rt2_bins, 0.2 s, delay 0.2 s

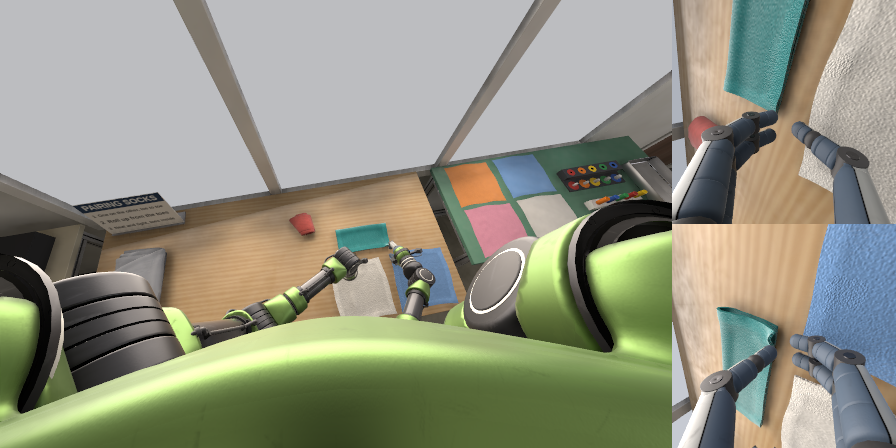R 368 -285 850, 48 5 -87, -82 -34 -47, 15, tips 0 -17 146, 12 15 147, -12 16 147. L 346 -64 850, 54 5 -84, -81 -25 -54, 15, tips 0 17 145, 12 -15 146, -12 -15 146. Base. Head -5 66. Camera 91 -6 1821, 41 -4 -91, -9 -100 0

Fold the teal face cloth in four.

0 134 128 132 123 135 153 166 128 122 128 128 134 128 128 133 128 121 139 134 126 132 130 224 128 128 128 128 128 128 128 128 128 128 128 128 128 128
